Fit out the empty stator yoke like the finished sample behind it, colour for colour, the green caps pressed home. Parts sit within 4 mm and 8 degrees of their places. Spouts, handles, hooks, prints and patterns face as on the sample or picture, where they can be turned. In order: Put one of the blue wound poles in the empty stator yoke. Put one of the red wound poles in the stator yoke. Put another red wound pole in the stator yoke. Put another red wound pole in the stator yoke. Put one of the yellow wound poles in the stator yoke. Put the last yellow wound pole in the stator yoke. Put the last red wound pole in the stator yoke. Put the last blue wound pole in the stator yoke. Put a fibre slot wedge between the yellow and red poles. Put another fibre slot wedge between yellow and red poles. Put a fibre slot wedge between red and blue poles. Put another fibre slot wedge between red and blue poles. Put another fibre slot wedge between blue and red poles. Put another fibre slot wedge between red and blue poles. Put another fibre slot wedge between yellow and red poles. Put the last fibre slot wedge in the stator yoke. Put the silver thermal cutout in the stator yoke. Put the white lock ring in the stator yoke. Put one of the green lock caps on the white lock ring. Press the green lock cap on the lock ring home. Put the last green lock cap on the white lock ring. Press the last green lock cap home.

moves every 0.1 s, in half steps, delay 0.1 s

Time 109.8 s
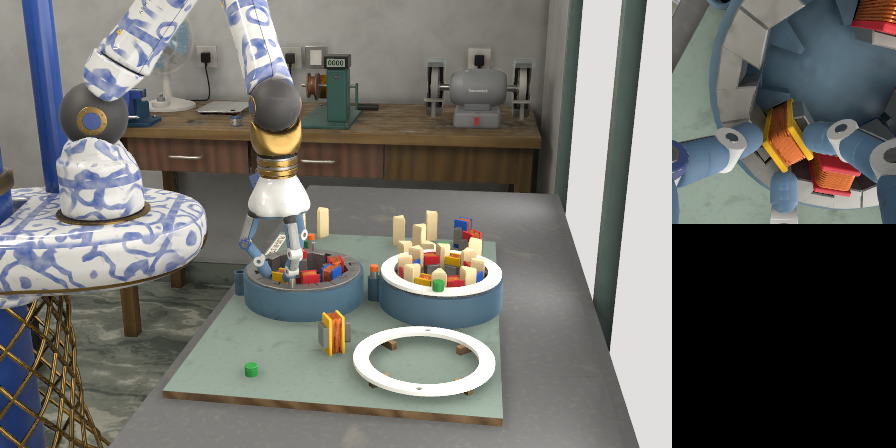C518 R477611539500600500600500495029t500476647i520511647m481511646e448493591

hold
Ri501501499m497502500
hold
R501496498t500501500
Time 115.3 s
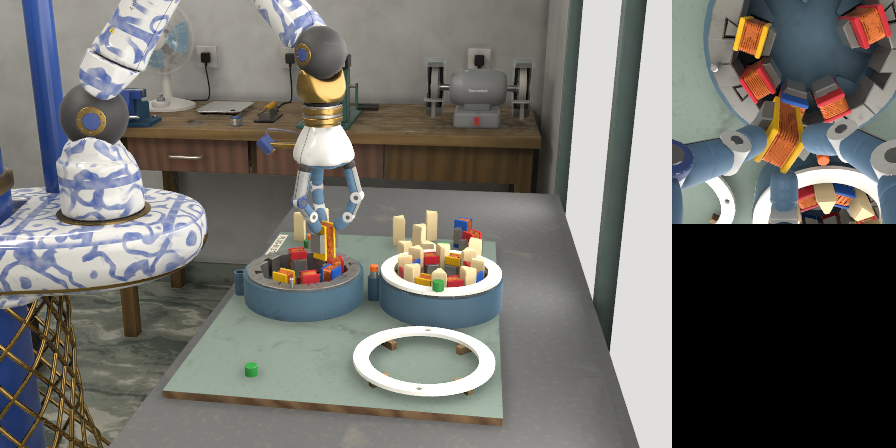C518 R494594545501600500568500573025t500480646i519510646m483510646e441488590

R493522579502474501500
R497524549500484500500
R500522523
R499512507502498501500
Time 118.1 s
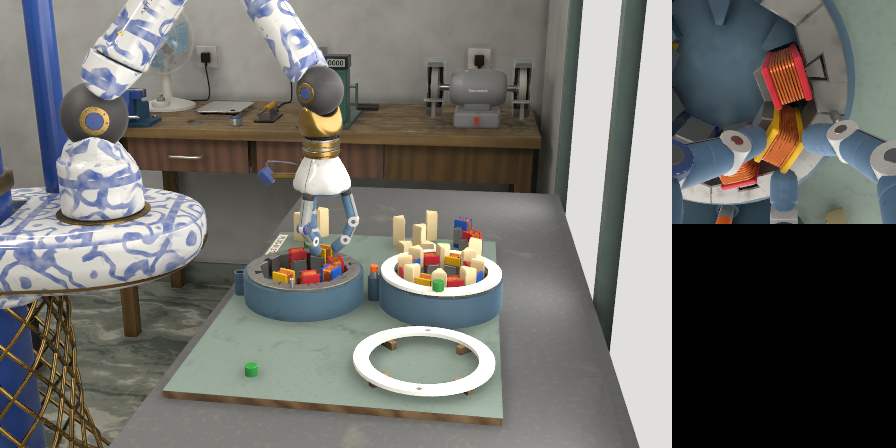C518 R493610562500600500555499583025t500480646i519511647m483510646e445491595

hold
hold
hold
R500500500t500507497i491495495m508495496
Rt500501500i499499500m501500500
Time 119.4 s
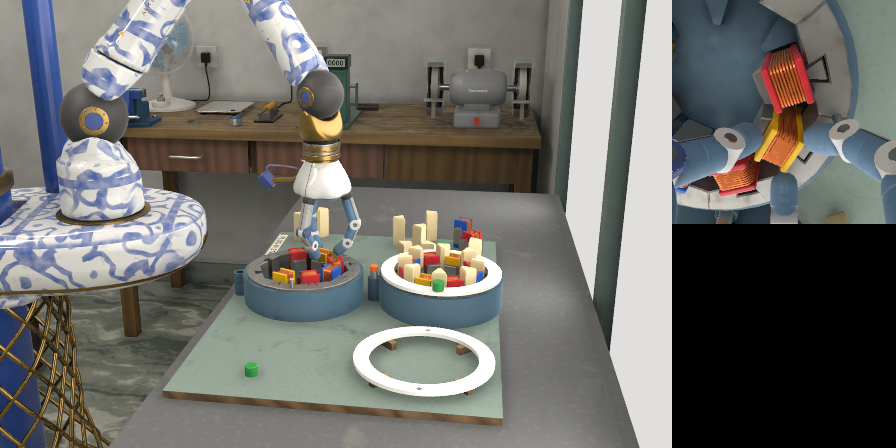C518 R493611562500600500555499583031t500476646i520511646m480512646e446491595

R499494502i504502501
R500480503
R513468506499496502500
R539460516500490500500i500500501
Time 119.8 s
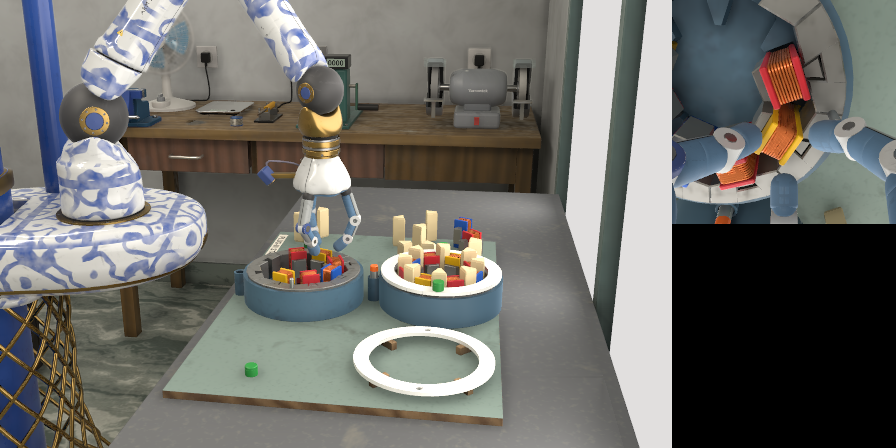C518 R493609563500600500555500584034t500476646i523513647m480512646e445491595

R569466530500482500500t500499501i499499500m499500501
R593480541500474500500i498499500e538530523
R609494547500470500500
R616500550500468500500
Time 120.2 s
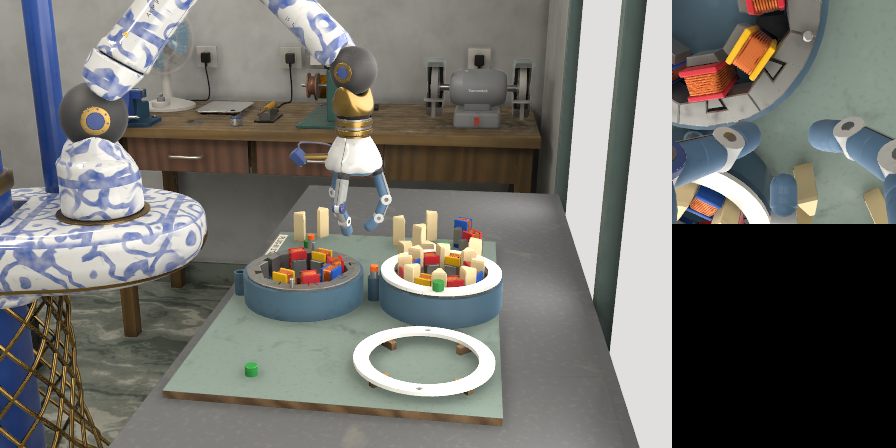C518 R509603569499600500542500591034t500475647i522513647m479512646e448493599

R616500550501468498500
R615502552500466497500
R615502549500468497500
R615504549503468497500e565586499
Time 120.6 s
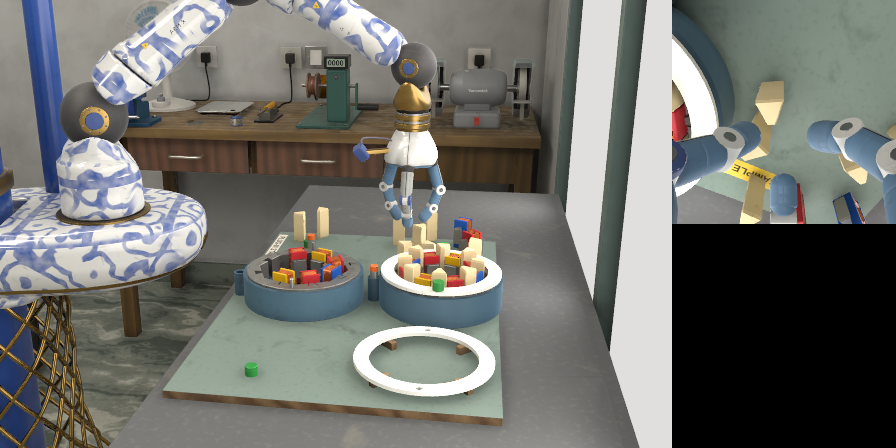C518 R533603580499600499519501598034t500475647i522512647m478512647e461506601

R607510546503470497500
R593518541503474497500
R569526530500480497500
R541528516501488498500
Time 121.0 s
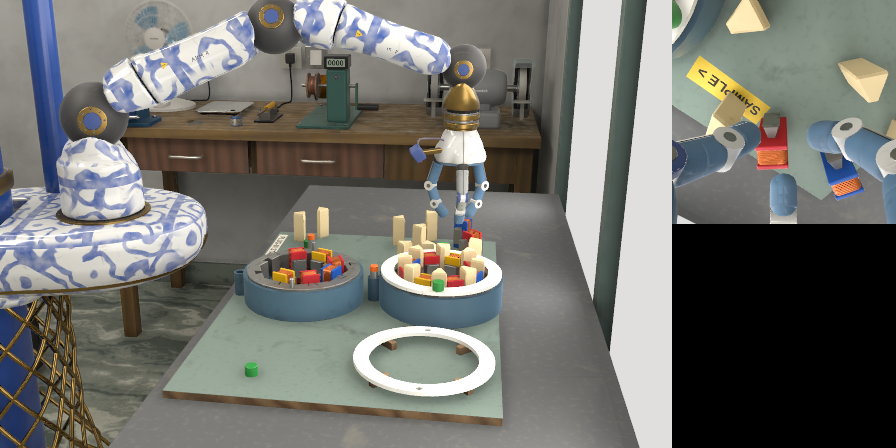C518 R554605589499600499500501600034t500475647i522512647m478512647e474525600

R519524505
hold
hold
R500498500500500497500
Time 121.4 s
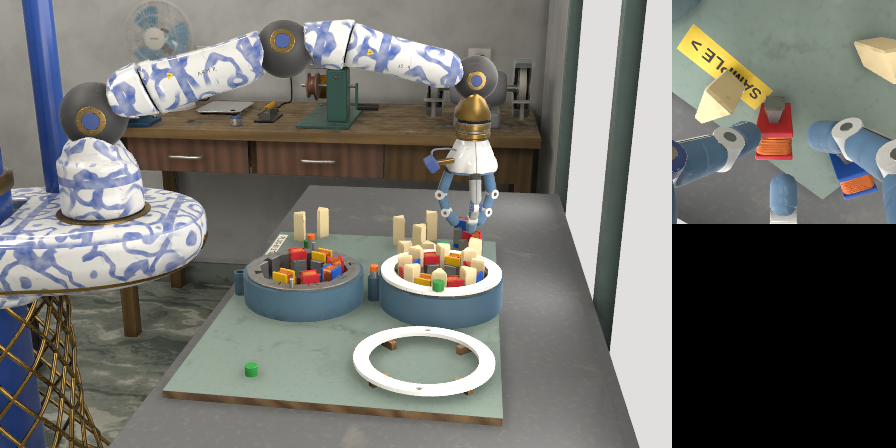C518 R558609590499600500496500600034t500475647i522512647m478512647e478535598

hold
R500500500
R504502498
R508508493500498500500
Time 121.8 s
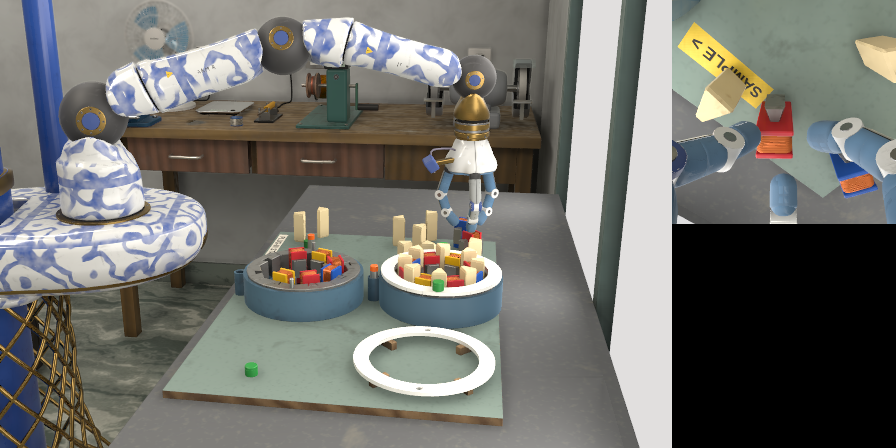C518 R558609590500600500496500600034t500475647i522512647m478512647e478534598

R508514493
R504520495
R501520498
hold
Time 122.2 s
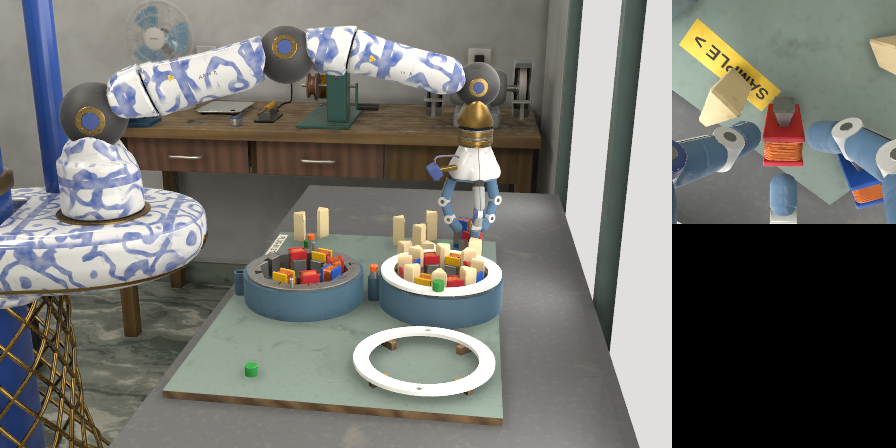C518 R559613589500600500495500600034t500475647i522512647m478512647e479537597

R500502500
hold
hold
R500500500t500505500i495497500m504498500
hold
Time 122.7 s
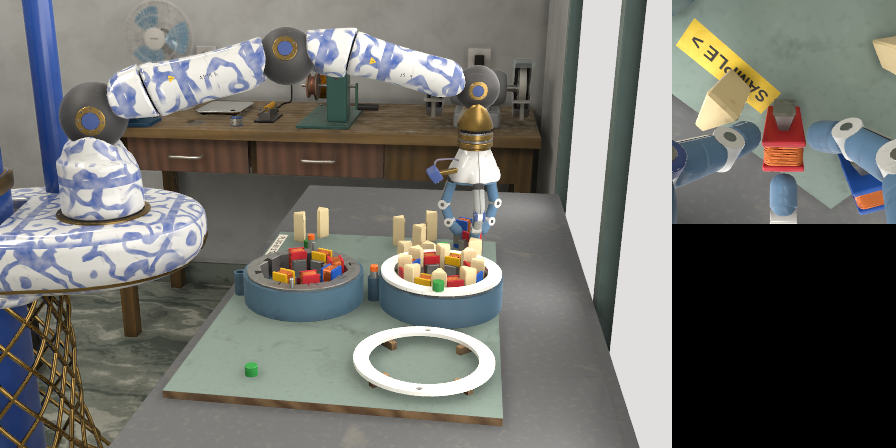C518 R559614589500600500495500600033t500475647i521512647m479512647e479538597

Rt500503500i495497500m505498500
Rt500500499i500500499m505498500
Rm502499500
Rt500507497i492495496m506497497
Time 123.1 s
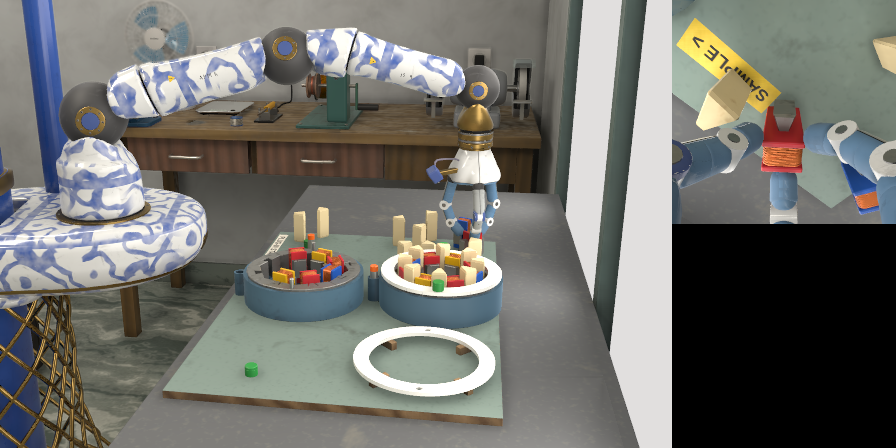C518 R559613589500600500495500600028t500477647i519512647m483510647e479538597

Rt500512496i486491494m510494494
Rt500512496i486491494m510494494
hold
Rm510495495
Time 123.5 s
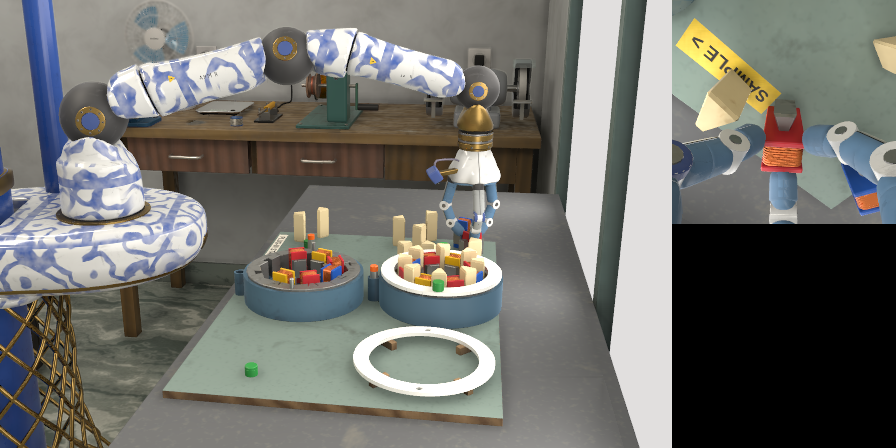C518 R559614589500600500495500600025t500478647i518511647m484509646e479538597

hold
Ri488490494
hold
R498492499
R498478499
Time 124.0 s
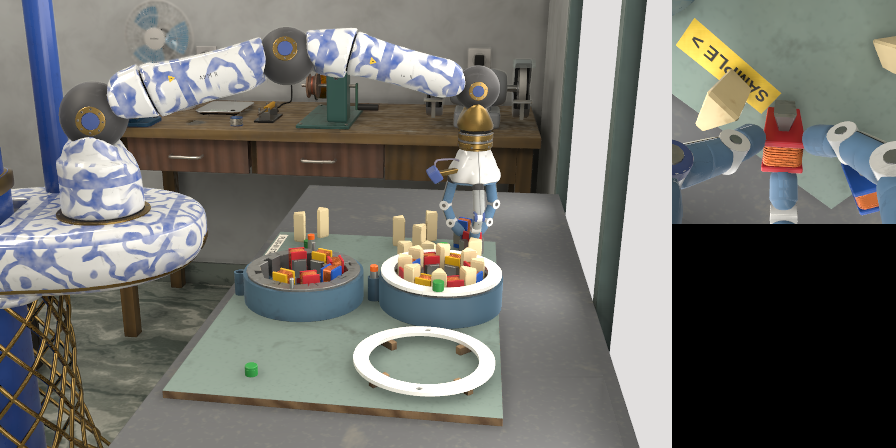C518 R559614589500600500495500600025t500479647i518511647m484509646e479538597

R488456496t500511496i487489494m511494495
R470436486500504500500t500513495i485488492m512493494
R445428473500506500500t500514494i483487491m514492493
R419434460500508500500t500515494i483487490m514492492
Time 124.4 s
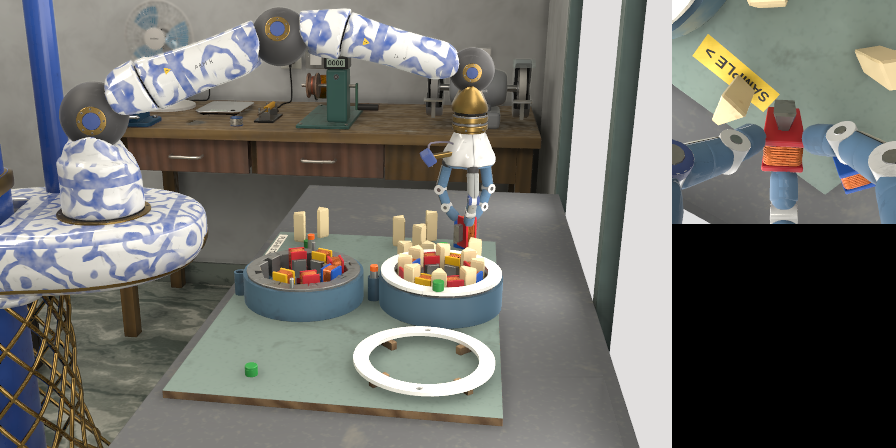C518 R555604587501600500497500600024t500479647i518511647m484509646e476530597

R398446451500508503500e430388510
R388462445500510503500
R386476444499510502500
R384484442497510503500
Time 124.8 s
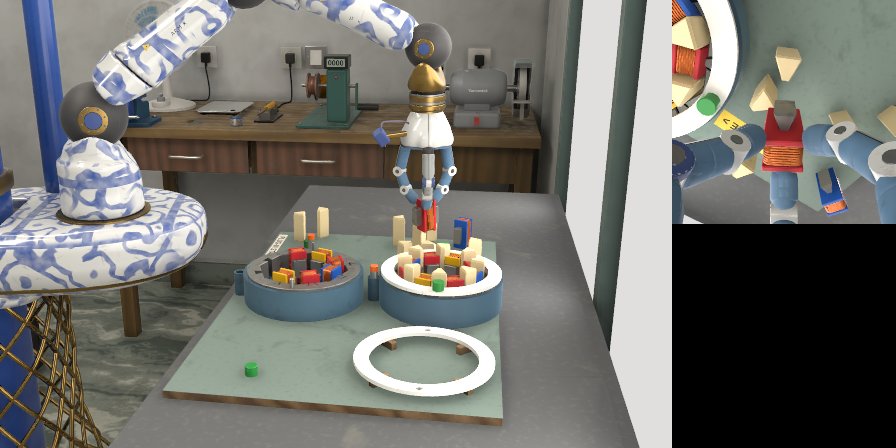C518 R537595578501600500503500600024t500479647i518511647m485509646e462507599

R383490444499512504500
R382494443499512504500
R383496441497512503500
R384496442499510502500e434458483
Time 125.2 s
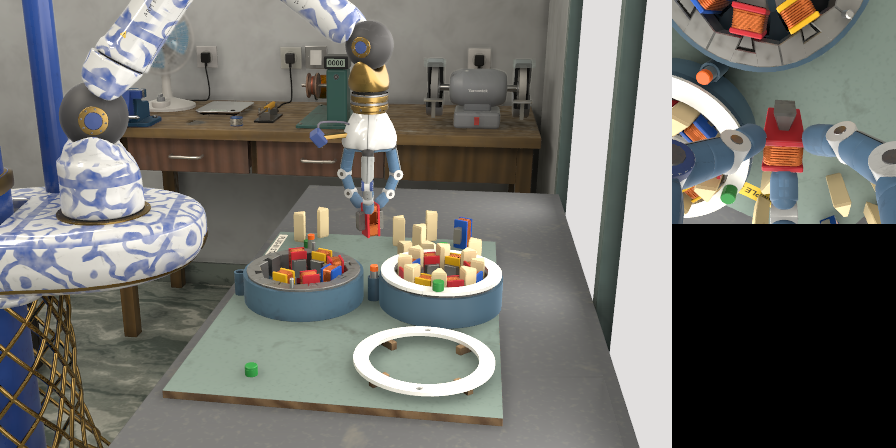C518 R509593565500600500511500599024t500479647i518511647m485509646e447492595

R384498442500510503500
R384500442499510504500
R390506445497510503500
R404516453499510502500i483486490
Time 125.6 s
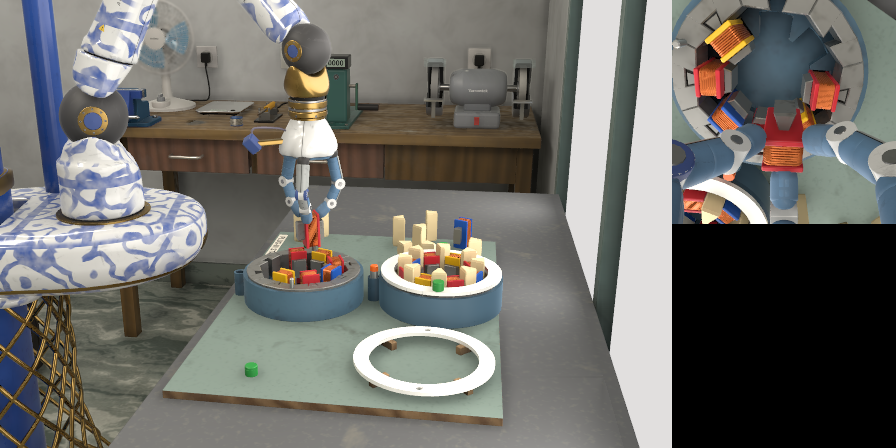C518 R485594554499600500519500598024t500479647i518511647m485509646e432483590

R429522463499508502500
R459526477
R482520491
R495510496
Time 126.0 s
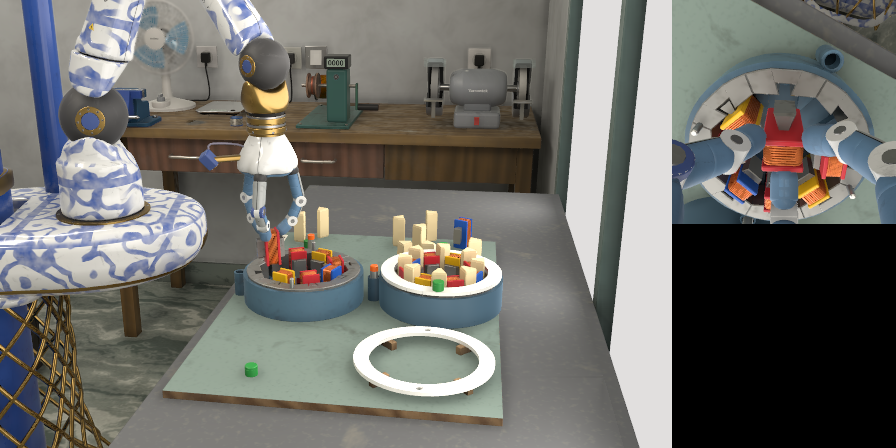C518 R472599548499600500523500597024t500479647i518511647m485509646e426481586

hold
hold
R500498500
R499500502500502503500
R500504503499506504500i484485490m513492493
